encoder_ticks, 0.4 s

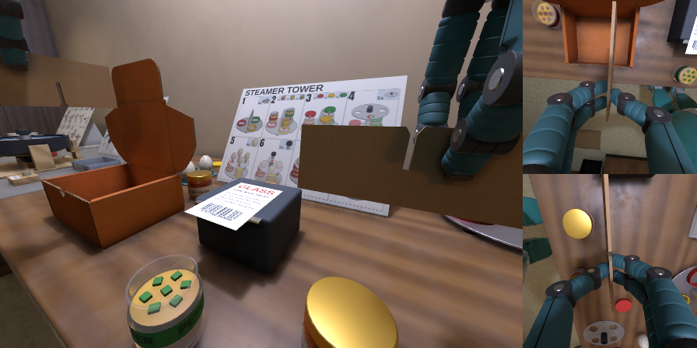R joints 114 43 -75 115 104 -87 97, 352 -10 161, 6 0 -100, 100 0 6, 0, tips 0 -8 144, 12 7 146, -12 7 146. L joints 109 123 -68 133 -63 100 -53, 264 397 248, 10 7 -99, -1 -100 -8, 0, tips 0 6 145, 12 -7 146, -12 -8 146. Torso joints 468. Base. Head 29 17. Camera 189 44 183, 84 46 -30, 48 -88 0
3342,2543,1197,3360,3231,1057,3146,0,0,-8,144,12,7,146,-12,7,146,3284,3444,1279,3563,1328,3189,1442,0,0,6,145,12,-7,146,-12,-8,146,468,0,0,2048,2373,2244

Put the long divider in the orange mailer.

3342,2542,1197,3359,3231,1057,3146,0,0,7,136,12,-5,141,-12,-5,141,3284,3444,1279,3562,1328,3189,1441,1,0,-16,132,12,12,135,-12,12,136,468,-10,72,2048,2373,2244
